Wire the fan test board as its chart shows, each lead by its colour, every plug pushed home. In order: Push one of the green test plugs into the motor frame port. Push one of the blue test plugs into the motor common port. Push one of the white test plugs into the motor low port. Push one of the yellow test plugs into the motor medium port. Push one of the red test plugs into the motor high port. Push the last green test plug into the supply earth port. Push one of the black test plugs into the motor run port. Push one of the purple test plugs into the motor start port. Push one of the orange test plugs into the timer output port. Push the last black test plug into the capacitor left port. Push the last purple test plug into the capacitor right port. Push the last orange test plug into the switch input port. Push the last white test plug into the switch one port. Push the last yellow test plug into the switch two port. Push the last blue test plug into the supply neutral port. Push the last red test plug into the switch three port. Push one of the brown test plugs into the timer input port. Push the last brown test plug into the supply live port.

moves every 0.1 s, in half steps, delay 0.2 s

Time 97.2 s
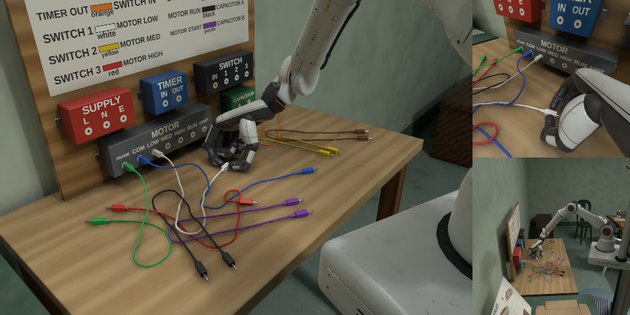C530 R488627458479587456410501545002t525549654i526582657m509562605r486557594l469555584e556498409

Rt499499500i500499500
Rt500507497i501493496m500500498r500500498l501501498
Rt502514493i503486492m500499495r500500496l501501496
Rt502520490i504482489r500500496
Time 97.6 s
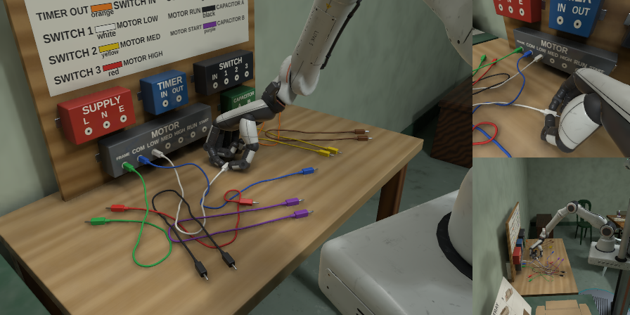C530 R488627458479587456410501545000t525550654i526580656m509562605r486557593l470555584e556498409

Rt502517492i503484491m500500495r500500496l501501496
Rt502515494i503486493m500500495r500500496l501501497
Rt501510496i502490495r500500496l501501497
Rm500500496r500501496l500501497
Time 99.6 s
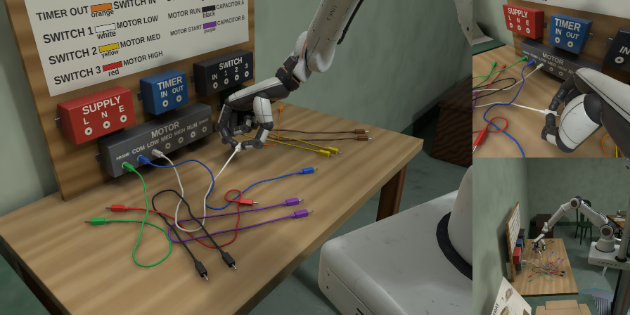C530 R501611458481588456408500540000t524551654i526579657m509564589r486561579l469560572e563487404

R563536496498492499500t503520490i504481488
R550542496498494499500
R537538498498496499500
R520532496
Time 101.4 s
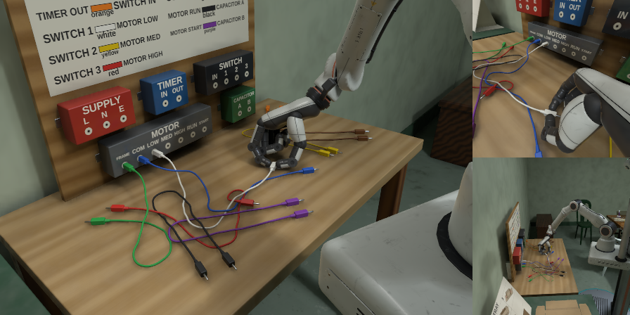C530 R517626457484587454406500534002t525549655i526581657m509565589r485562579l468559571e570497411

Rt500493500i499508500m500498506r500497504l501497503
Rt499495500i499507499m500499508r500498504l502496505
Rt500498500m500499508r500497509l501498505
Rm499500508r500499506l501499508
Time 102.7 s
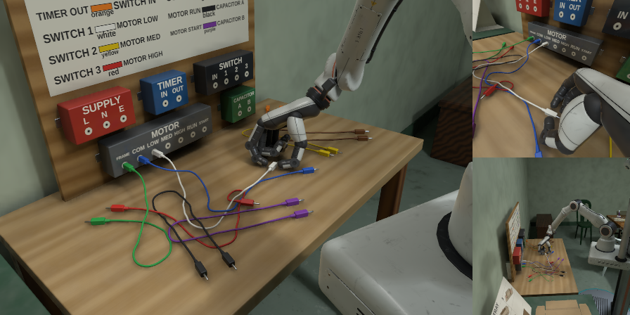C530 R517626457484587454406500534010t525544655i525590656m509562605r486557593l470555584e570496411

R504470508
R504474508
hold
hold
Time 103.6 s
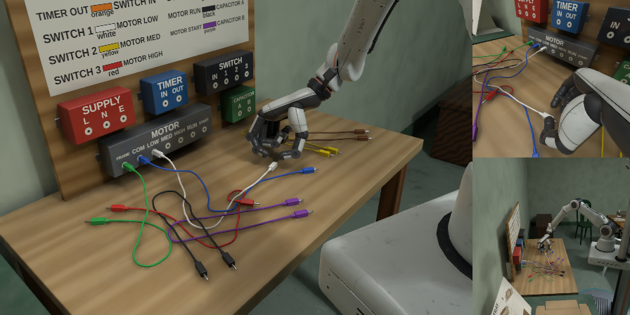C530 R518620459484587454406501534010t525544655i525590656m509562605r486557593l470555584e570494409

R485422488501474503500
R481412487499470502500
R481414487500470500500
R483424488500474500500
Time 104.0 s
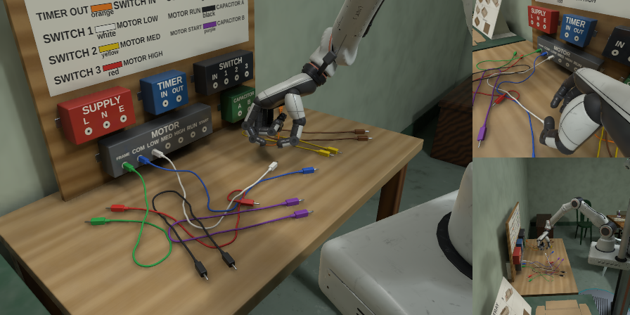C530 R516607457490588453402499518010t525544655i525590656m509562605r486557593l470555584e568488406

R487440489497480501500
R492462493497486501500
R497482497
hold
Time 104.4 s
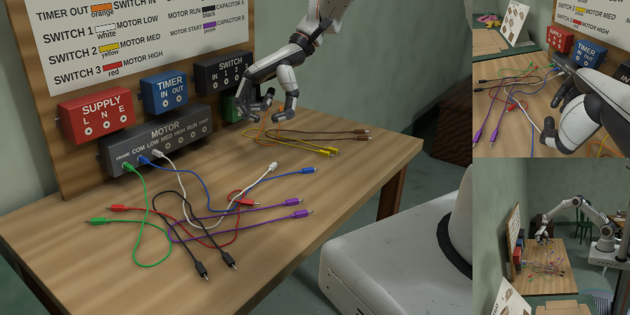C530 R513592455499588453400499500010t525544655i525590656m509562605r486557593l470555584e565485403

hold
hold
B501497500
B502488500
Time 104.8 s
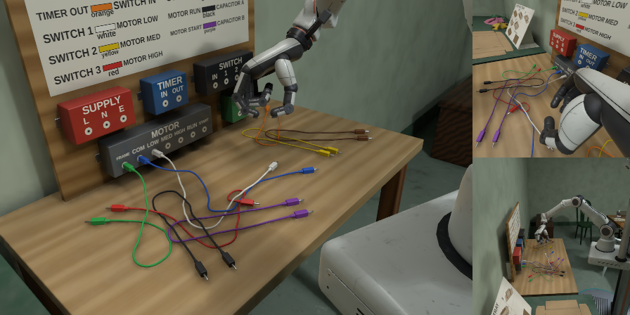C530 R513592455499588452400499500010t525544655i525590656m509562605r486557593l470555584e565485404

B504475500
B507462500
B509451500
B510444500
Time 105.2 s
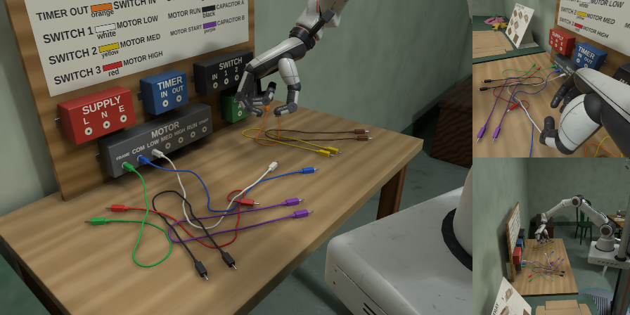C530 R518592459499588452400499499010t525544655i525590656m509562605r486557593l470555584e573486410

B510439500
B510439500
B510441500
B510447500
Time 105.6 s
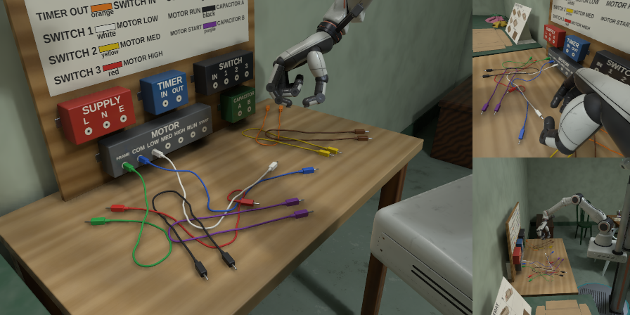C530 R539592474499588452400499500010t525544655i525590656m509562605r486557593l470555584e594486425

B509454500
B506465500
B504478500
B502491500
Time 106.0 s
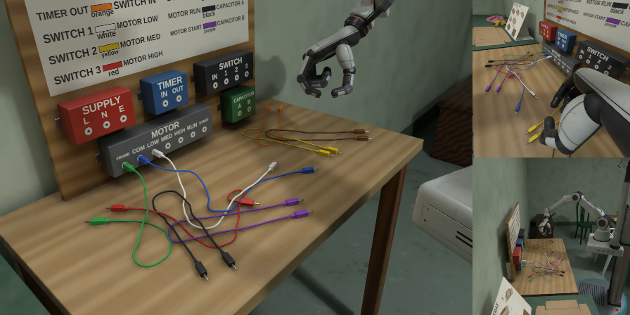C530 R557592488499588452400498500010t525544655i525590656m509562605r486557593l470555584e610486437

R495498496501500498500
hold
hold
hold
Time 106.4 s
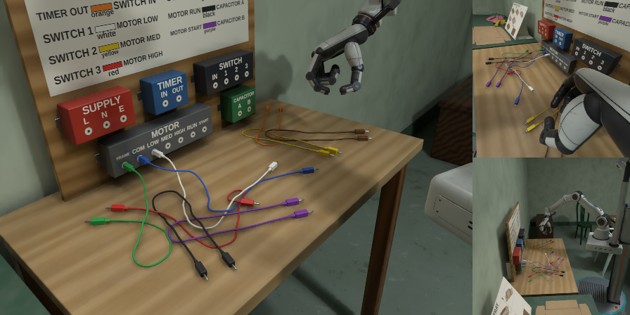C530 R559592490499588452400499500010t525544655i525590656m509562605r486557593l470555584e612485439

hold
hold
R498516495500494500500
R494536492500486500500
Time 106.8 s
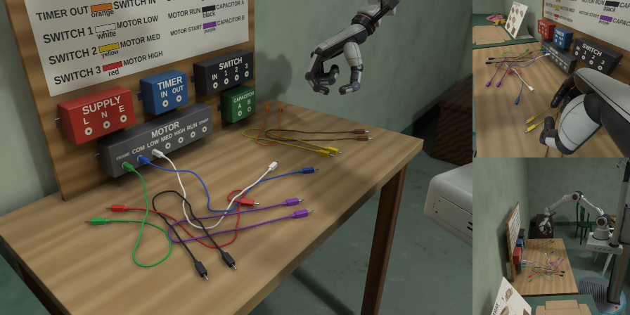C530 R560592490499588452400499500010t525544655i525590656m509562605r486557593l470555584e612486439

R491554489499478497500
R491564489499476497500
R490568486499476497500
R492562487501476498500
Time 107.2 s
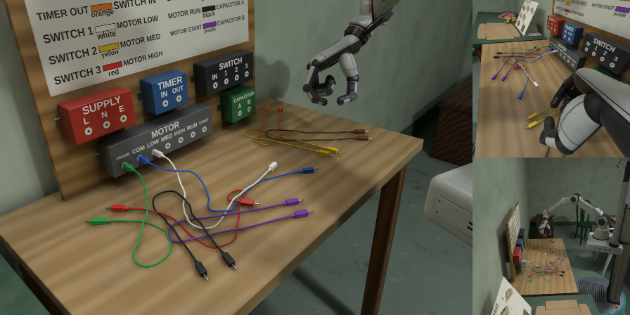C530 R558604488508587451401500483010t525544655i525590656m509562605r486557593l470555584e608495444

R493550489500480500500
R494536492500486500500
R498520495502492501500
hold
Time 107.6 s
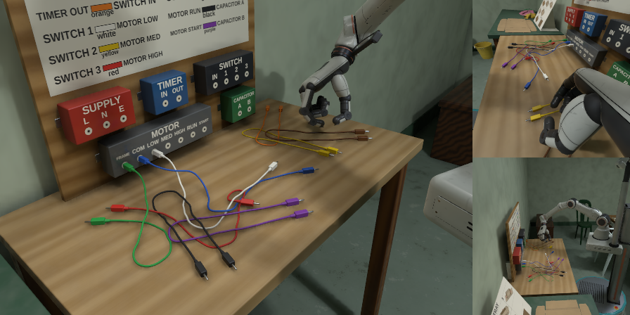C530 R557614487515587453404501471010t525544655i525590656m509562605r486557593l470555584e603505447

hold
hold
R504506482t500497500i500502500
R508516465
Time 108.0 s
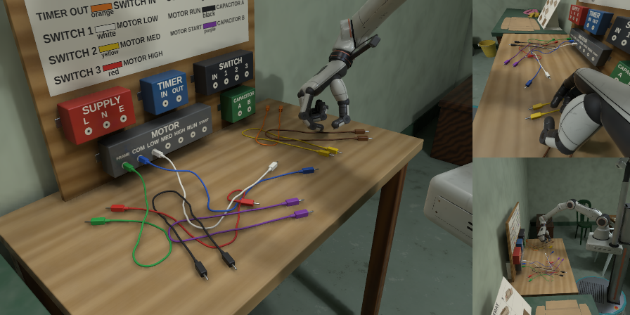C530 R557615486515587453405500470010t525544655i525590656m509562605r486557593l470555584e603506447

R509524461500498500500
R508528465
R505530474
R504528482
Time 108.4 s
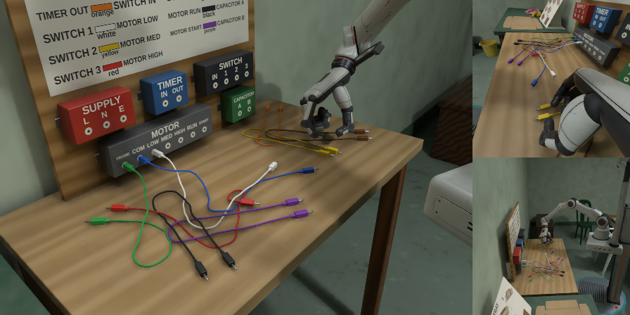C530 R559620479516587453405500469014t524541655i525591656m509562605r486557593l470555584e603503446

R505518491
R510508497
R510502501
R512500502i499501501
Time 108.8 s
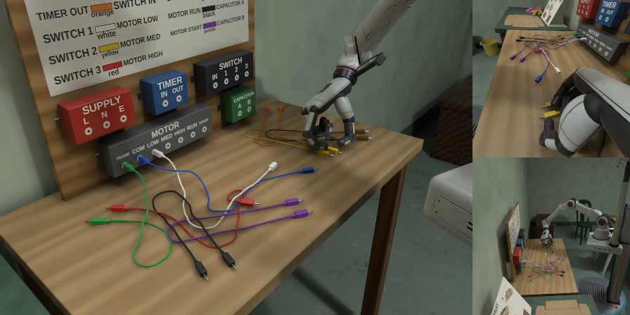C530 R559624477515587453405500469014t525541655i525591656m509562605r486557593l470555584e603504447

R512500502
R514498503i499501501
R512498502
R512498502
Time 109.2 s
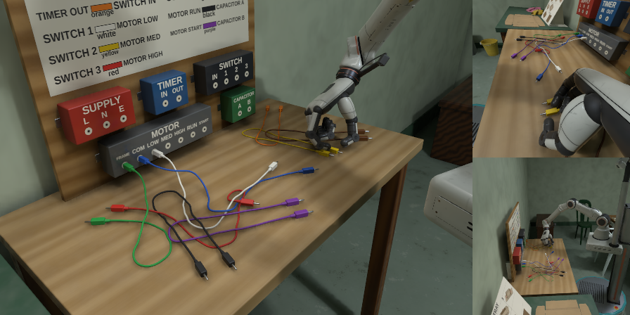C530 R562624478515587453405500469015t524541655i524592657m509562605r486557593l470555584e604504447

R506504500i500500499
R503510499
R501510498
R503510499501500498500
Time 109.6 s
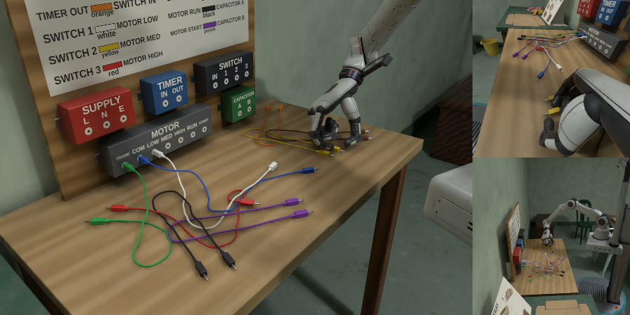C530 R563625478515587453405500469014t524541655i525592656m509562605r486557593l470555584e605505447

hold
Ri499501501
Ri499501502
Ri499502502
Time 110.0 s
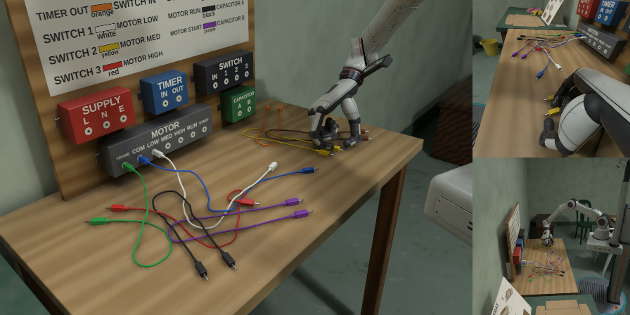C530 R563625479514587453405499469014t525541655i525591655m509562605r486557593l470555584e605505448

hold
hold
R500504494
R500500494i499503502
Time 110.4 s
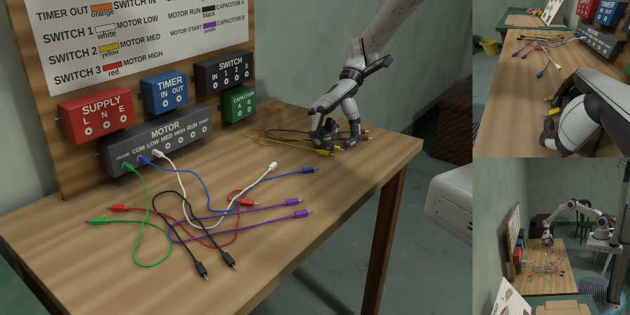C530 R563625479514587453405499469014t525541655i525590656m509562605r486557593l470555584e605505448

R498498499
R498500506i499503501
R498504506
R499508502i499500500
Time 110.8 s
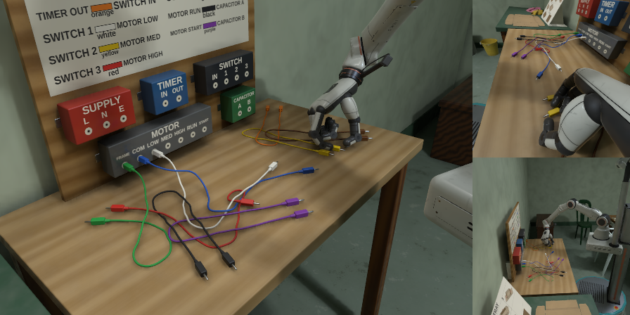C530 R563625480515587453405500469015t525541655i524593658m509562605r486557593l470555584e605505448

Ri500499499
R501504496
hold
Ri500499500
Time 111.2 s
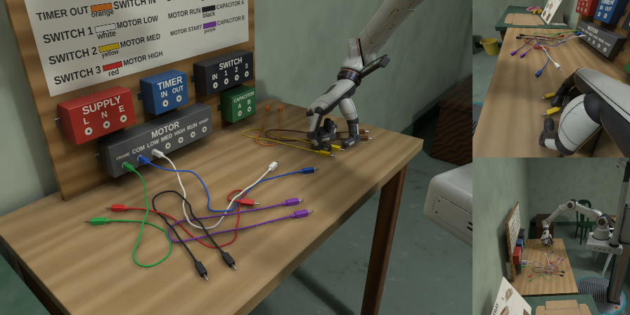C530 R563626480516587453405500469015t525541655i524593656m509562605r486557593l470555584e605507448

hold
hold
R500500500t500504500i501495500
R501500503
R501500503i500495500
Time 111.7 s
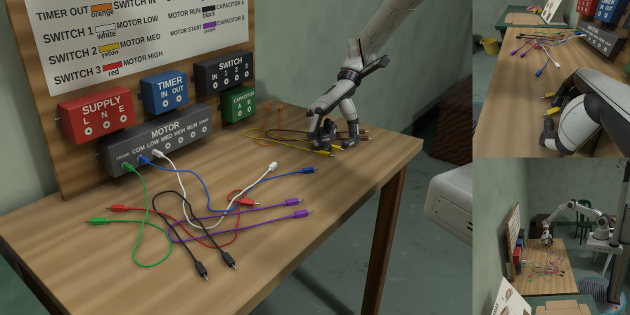C530 R563626480516587453405501469012t525543655i525590656m509562605r486557593l470555584e605507448

Rt499502500i500495500
Rt499502500
Rt499503500i500495500
Rt499504500i500495500
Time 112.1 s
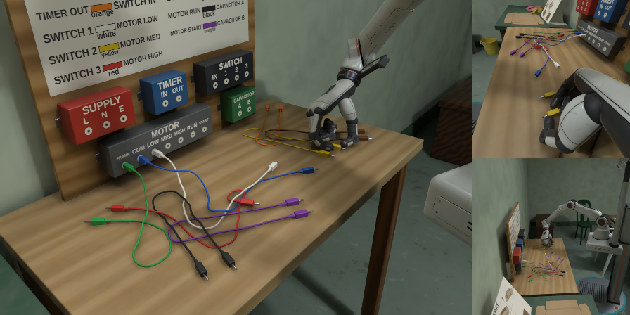C530 R563626480516587453405501469007t525546654i525585656m509562605r486557593l470555584e605507448

Rt500502499i501497499
Rt501511495i502489494m500500496r500500497l500501497
Rt502519491i504482490m500499495r500500496l501500496
Rt501515494i502486493m500500495r500500496l501501496
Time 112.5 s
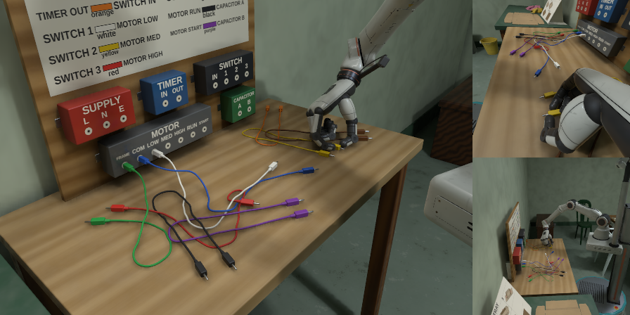C530 R563626480516587453405501469000t525550653i526580655m509562603r486557592l470556583e605507448

Rt501510496i501491496m500500495r500500496l501501496
Rt501508497i500492497m500500496r500501496
Rm500500496r500501496l500501497
Rt500508497m500500496r500501496l500501497
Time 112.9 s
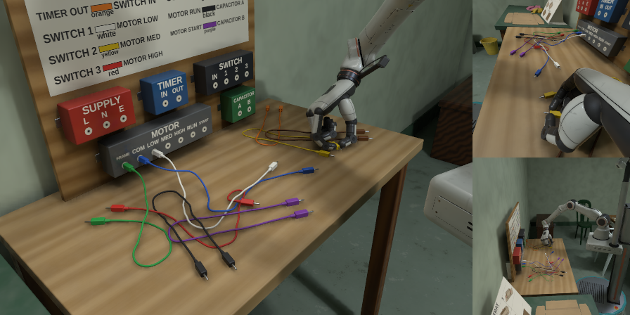C530 R563626480516587453405501469000t525551654i526579656m509562597r486558586l470557578e605507448

R501498498m500500496r500501496l500501497
R501496498m500500496r500501496l500501497
R501494498
R501492498m500501497r499502498l500501498
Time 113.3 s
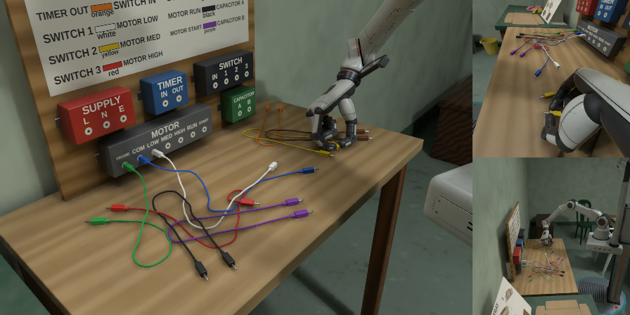C530 R563626480516587453405501469000t525551654i526579656m509562592r486559582l469558574e605507448

R501492498
R501494498m500502499r499502498
hold
hold
